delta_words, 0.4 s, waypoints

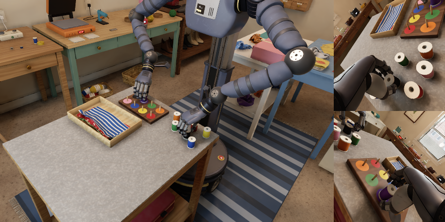R -70 695 1070, -7 96 -27, -20 -28 -94, 52, tips 15 13 124, 21 80 125, 3 80 126, -13 80 122, -27 83 109. L 143 703 821, 0 100 0, 99 0 15, 26, tips 15 -26 124, 21 -67 125, 4 -68 125, -13 -62 122, -28 -64 109. Base. Camera 1525, 4 59 81, 100 -7 0

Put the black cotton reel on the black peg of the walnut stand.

R up 6 close 1t500500500i500500500m500500500r500500500l500500500 L up 4 close 15t501487497i499509498m501506498r500501500l500500500 B500500500
